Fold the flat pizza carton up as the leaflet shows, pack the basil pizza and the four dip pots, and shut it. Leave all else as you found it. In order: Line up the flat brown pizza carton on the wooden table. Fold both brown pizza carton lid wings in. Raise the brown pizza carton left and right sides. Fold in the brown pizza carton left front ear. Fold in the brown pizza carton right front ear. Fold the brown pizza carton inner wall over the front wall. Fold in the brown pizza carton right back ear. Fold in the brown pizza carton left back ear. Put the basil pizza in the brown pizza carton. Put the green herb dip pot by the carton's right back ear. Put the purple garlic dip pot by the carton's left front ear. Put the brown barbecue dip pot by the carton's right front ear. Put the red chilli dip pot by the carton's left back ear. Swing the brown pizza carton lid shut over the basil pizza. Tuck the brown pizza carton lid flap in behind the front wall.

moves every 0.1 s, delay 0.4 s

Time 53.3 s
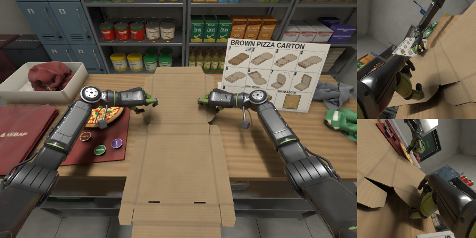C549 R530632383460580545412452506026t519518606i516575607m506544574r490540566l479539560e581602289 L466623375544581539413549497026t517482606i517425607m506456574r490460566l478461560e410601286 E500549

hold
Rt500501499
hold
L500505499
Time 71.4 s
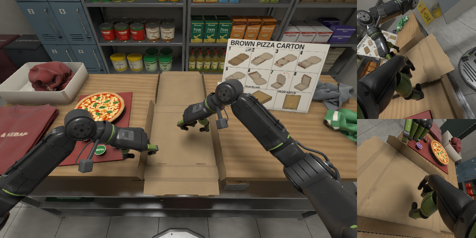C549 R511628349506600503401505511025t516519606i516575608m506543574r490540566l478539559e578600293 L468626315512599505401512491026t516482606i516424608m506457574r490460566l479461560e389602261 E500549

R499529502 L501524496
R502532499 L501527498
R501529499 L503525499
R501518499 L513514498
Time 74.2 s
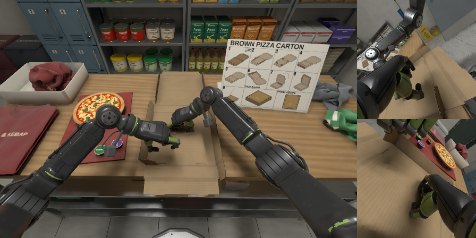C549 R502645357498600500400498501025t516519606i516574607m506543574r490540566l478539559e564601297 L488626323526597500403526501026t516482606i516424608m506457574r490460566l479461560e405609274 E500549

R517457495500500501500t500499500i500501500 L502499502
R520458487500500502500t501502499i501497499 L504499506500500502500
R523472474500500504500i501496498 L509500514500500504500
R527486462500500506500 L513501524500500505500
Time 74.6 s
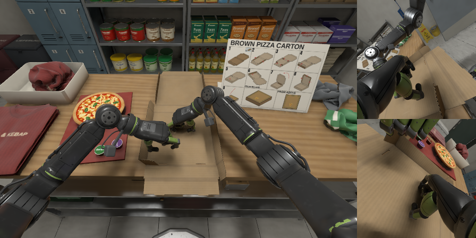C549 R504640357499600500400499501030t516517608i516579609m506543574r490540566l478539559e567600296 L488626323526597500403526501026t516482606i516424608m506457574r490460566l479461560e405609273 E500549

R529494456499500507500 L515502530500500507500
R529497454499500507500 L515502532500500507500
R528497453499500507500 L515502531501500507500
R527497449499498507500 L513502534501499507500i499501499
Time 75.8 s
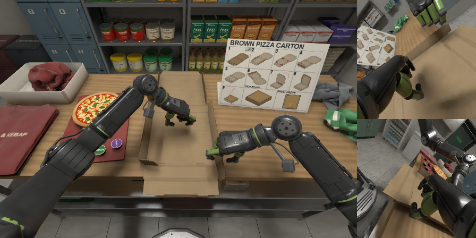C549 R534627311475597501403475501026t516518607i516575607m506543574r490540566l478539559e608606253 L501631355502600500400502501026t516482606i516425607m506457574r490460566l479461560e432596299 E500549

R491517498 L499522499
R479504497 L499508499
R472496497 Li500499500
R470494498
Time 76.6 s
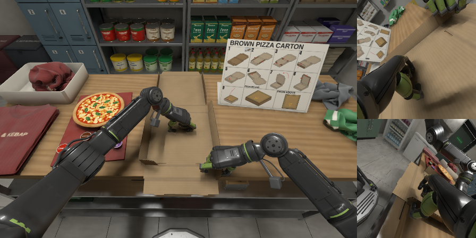C549 R526639309474597500403474501027t516518607i516575607m506543574r490540566l478539559e603612252 L502645357501600500400501501025t516481606i516425607m506457574r490460566l479461560e436599298 E500549

R491495524 Li500500501
R500497526t500501500
R508499525
R514501523
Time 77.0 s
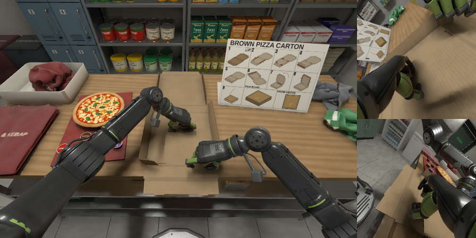C549 R516636314474597500403474501026t517518606i516575607m506543574r490540566l478539559e595614261 L502645357501600500400501501025t516481606i516425607m506457574r490460566l479461560e436599298 E500549

R510495513t499500500 Lt500501501
R499484501t498499500 Li499499501
R491477494
R489475492
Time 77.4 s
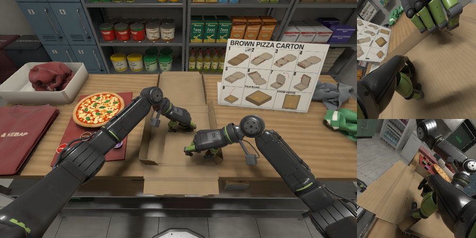C549 R518636325474597499403474501025t517519606i516575607m506543574r490540566l478539559e593613267 L502645357501600500400501501025t516481606i517425607m506457574r490460566l479461560e436599298 E500549

R492481494
hold
R499498499t501500500
hold
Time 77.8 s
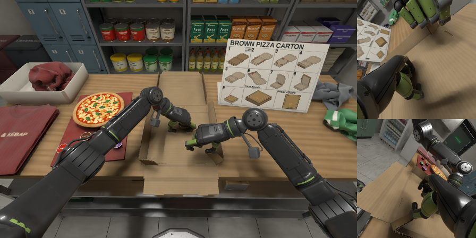C549 R516628324474597500403474501026t516519606i516575607m506543574r490540566l478539559e593611270 L502645357501600500400501501025t516481606i516425608m506457574r490460566l479461560e436599298 E500549

hold
hold
hold
R494500495501507502500 Li499498501
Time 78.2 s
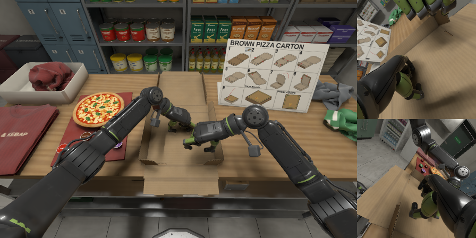C549 R515626323474597500403474501026t516519606i516575607m506543574r490540566l478539559e593611271 L502645357501600500400501501025t516481606i516425608m506457574r490460566l479461560e436599298 E500549

R488500491502515504500e499514477
R485501488502519505500 Lt499501502
R484501488502519505500
R485501489503518505500
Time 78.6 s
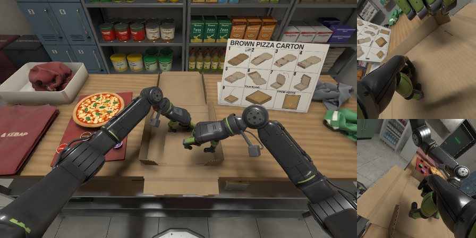C549 R514626323473596501404473504026t517519606i516575607m506543574r490540566l478539559e593612269 L502645357501600500400501501025t516481606i516425608m506457574r490460566l479461560e436599298 E500549

R485500489503518505500
R485500489502518505500
R484500489502518505500
R484501489503518505500
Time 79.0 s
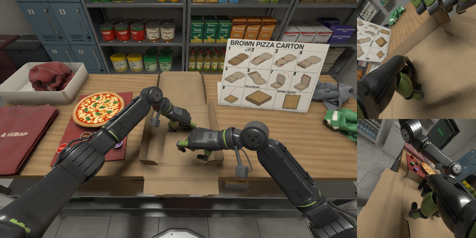C549 R508626319468594512411466529026t517519606i516575607m506543574r490540566l478539559e591618257 L502645357501600500400501501025t516481606i516425608m506457574r490460566l479461560e436599298 E500549

R485501488503517505500
R487504484502516504500
R489508480502514503500 Lt500502502
R493515470501508502500
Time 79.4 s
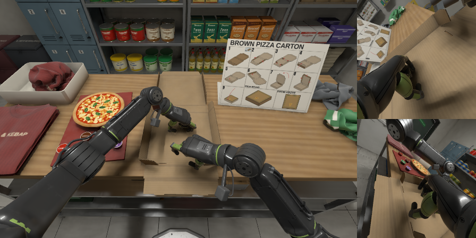C549 R501626315466591524424458550026t517519606i516575607m506543574r490540566l478539559e583625243 L502645357501600500400501500025t516481606i516425608m506457574r490460566l479461560e436599298 E500549

R496523462501503500500
R499527462500501500500
R500528469
R500529482
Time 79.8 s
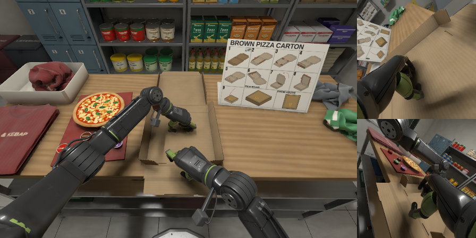C549 R497630306466588533438453563026t517519606i516575607m506543574r490540566l478539559e573628223 L502645357502600500400502500025t516481606i516425608m506457574r490460566l479461560e437599298 E500549

R500527495
R500518507
R500507515
R500498519e495508516
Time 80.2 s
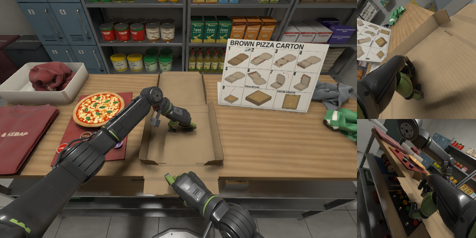C549 R496642293467588533438453563026t517519606i516575607m506543574r490540566l478539559e576623207 L502645357502600501400502501026t516481606i516425608m506457574r490460566l479461560e436599299 E500549

R500492519e494507516 Li499498500
R500483515e494506515
R500474511e494505514
R500469511e493506516 Lt501502502i500499500
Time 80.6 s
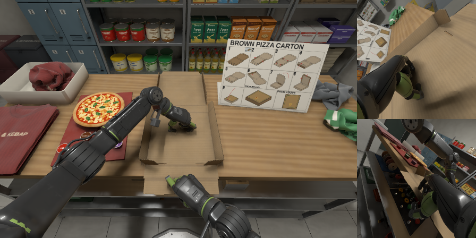C549 R496646298467588533438453563026t517519606i516575607m506543574r490540566l478539559e576624211 L502645357502600500400502501026t516482606i516425608m506457574r490460566l479461560e436599299 E500549

R500470514t498501500e493507521 Lt502502502
R500473519e493508527
R500477523e494507532 Lt503502502i500501500
R500482527t497502499
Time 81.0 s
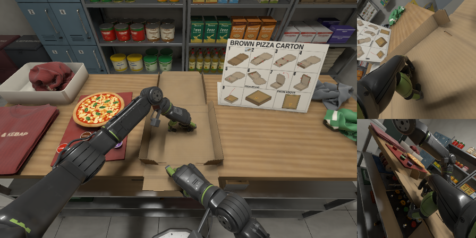C549 R496638303467588533438453563027t519517607i516575607m506543574r490540566l478539559e573627217 L502645357501600501400501501026t515481606i516423607m506457574r490460566l479461560e436599299 E500549

R500486529t496502499 Lt503502502
R501492531
R501497531t496502499 Lt504502502i500501501
R501501529
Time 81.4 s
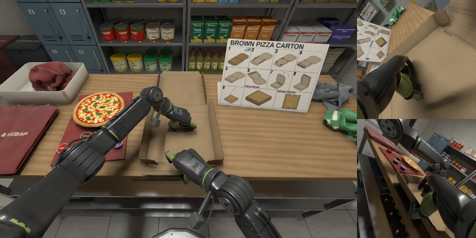C549 R496628312467588533438453563027t518518607i516575607m506543574r490540566l478539559e571630229 L502645357501600501400501501026t515482606i516424607m506457574r490460566l479461560e437599299 E500549

R501503524t497501500
R500503515t496501500
Lt504501502
Rt494502500
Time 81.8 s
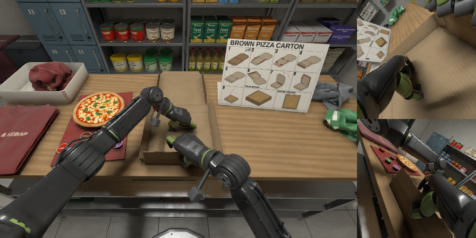C549 R497626324467588532438453563026t518519606i516575607m506544574r490540566l478539559e570630241 L502645357501600501400501501026t515482606i516424608m506457574r490460566l479461560e437599299 E500549

Rt493502499 Li500501500
Lt505501502
R500501492t492503499m500498499
R500500479
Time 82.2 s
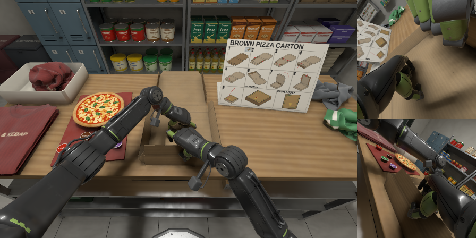C549 R497626327467589532438454564027t519518606i516575607m506544575r490540566l478539559e569629245 L502645357502600501400502501026t515482607i516425608m506457574r490460566l479461560e436599299 E500549

R500499471501500499500t493503499
R500498469
R499495469500496499500
R498493470498490497500t500501500m500501500e511497496 Li500499500
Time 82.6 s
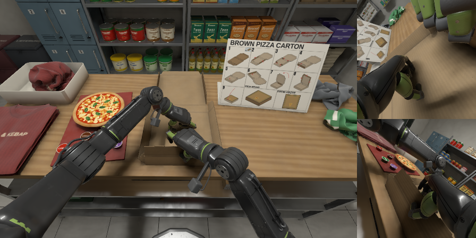C549 R497626323466588533438453563026t515519606i516575607m506544573r490540566l478539559e570630241 L502645357502600501400502501025t517481606i516425608m506457574r490460566l479461560e437598298 E500549

R499491474497486496500e515496511 L495502495
R501489480496485495500t503499501 L491497492t503501502
R506488489496484494500t504498501 L483486488
R511487498497483494500 L476473483
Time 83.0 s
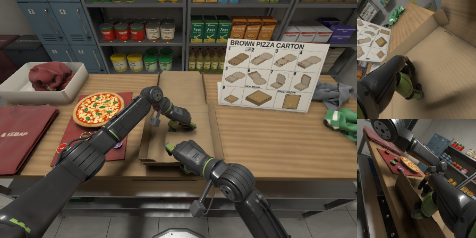C549 R496624310467589530433455560024t511520606i516575607m506543574r490540566l478539559e572629234 L502645357501600501400501501025t517482606i516426608m506457574r490460566l479461560e437598299 E500549

R514486504498483494500t503499500 L472466480t498500499
R514485505497483494500 L472465480t497499498
R514486505497484494500 L472465480
R514486504498484494500 L472466480
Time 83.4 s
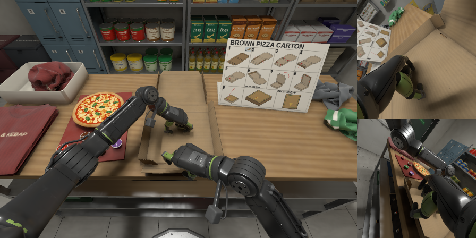C549 R499620304469593518418464544025t515519607i516575607m506544574r490540566l478539559e581626246 L496639352501600500400501501026t520482608i516425608m506457574r490460566l479461560e428600295 E500549

R514486504498484494500 L472466480
R514486504497484494500 L473466481
R510490503498489496500 L481476486
L492489494
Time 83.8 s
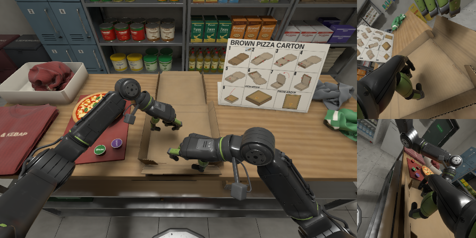C549 R505614306474596508407473524026t516519606i516575607m506544574r490540566l478539559e588618262 L484625344502600500400502500025t517481606i516425608m506457574r490460566l479461560e415598291 E500549

hold
hold
hold
hold
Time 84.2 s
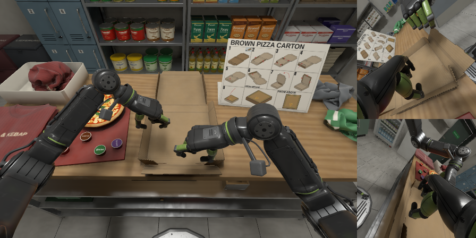C549 R509610307479598502403479509026t516519606i516575607m506544574r490540566l478539559e590613270 L476616339502600500400502500025t517481606i516425608m506457574r490460566l479461560e408596289 E500549

hold
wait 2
Li500500501
Lt500503506i500495508m499499508r500500503
Lt501512515i501484516m498493527r500502518l501502510
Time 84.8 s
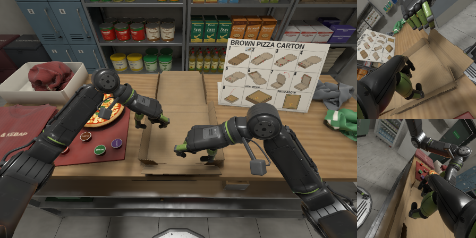C549 R509610307479598502403479510026t516519606i516575607m506544574r490540566l478539559e590613270 L476616339502600500400502501025t517481606i516425608m506457574r490460566l479461560e408596289 E500549

Lt501523517i503475515m498467546r498484545l500495533
Lt498525510i504480508m498443541r496444552l496466547
Lt499518502i504490501m499447523r497438537l492437533
Lt498508499i502496499m501467505r500453511
Lt499504499i501496499m501487499r501480499l497466494
Lm500495500r500490498
